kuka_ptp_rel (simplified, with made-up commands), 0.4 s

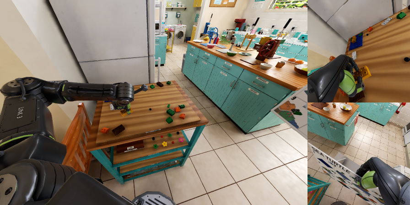R joints 133 52 -86 47 -104 112 -128, 478 -502 1289, 7 41 -91, 54 -78 -32, 0, tips 15 40 124, 20 54 125, 4 53 125, -13 51 121, -27 51 109. L joints 100 66 -105 127 58 -102 120, 413 344 933, 1 -1 -100, -47 -88 0, 9, tips 18 -30 106, 18 -63 108, 7 -45 65, -10 -42 58, -21 -41 53. Torso joints 386. Base. Head 24 41. Camera 99 33 1362, 69 30 -66, 40 -92 0

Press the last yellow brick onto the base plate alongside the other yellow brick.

R: PTP_REL {A1 0.10, A2 -0.22, A3 -0.03, A4 -0.39, A5 -0.07, A6 0.03, A7 -0.19}
R: GRIP(0.4)
L: PTP_REL {A1 4.42, A2 -0.02, A3 -0.62, A4 0.00, A5 3.14, A6 -1.28, A7 -1.27}
L: GRIP(5.8)
L: SET_little({little_x 0.5, little_y 0.4, little_z 1.0})
SET_torso({t1 -1.1})
